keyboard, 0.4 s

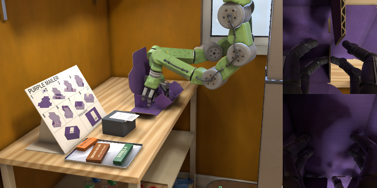R 63 639 1890, 0 100 0, 95 0 -32, 83, tips 18 -49 147, 18 50 147, -18 49 147, -18 -47 147. L 14 615 1771, -25 96 11, -38 1 -92, 49, tips 18 33 147, 18 -32 146, -18 -6 139, -18 7 139. Base. Camera 656, -1 31 95, 100 4 0

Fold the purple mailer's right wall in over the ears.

R> d3 r48 w5 i2 e16 j6 x26 thumb 0 12 0 index 0 -17 -1 middle 0 -13 -1 ring 0 17 0 L> a2 r1 w1 k1 l1
